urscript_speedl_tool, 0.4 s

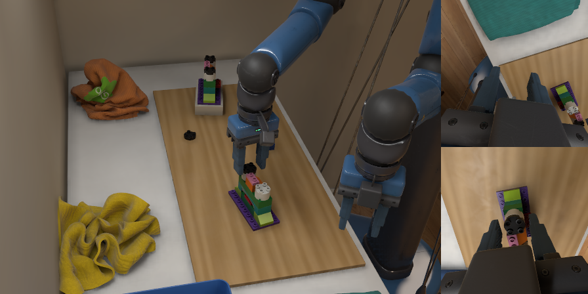R 88 715 877, 0 100 0, 91 0 41, 43. L 260 643 638, 0 100 0, -96 0 30, 43. Base. Camera 825, 2 61 79, 100 -4 0

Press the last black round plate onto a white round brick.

speedl(in_tool([0.126, -0.016, -0.091, 0.01, 0.00, -0.33]), a=5) # right
rq_move(140) # right
speedl(in_tool([0.000, 0.000, 0.000, 0.00, 0.00, 0.00]), a=5) # left
rq_move(138) # left
set_base([0.000, 0.000, 0.000])
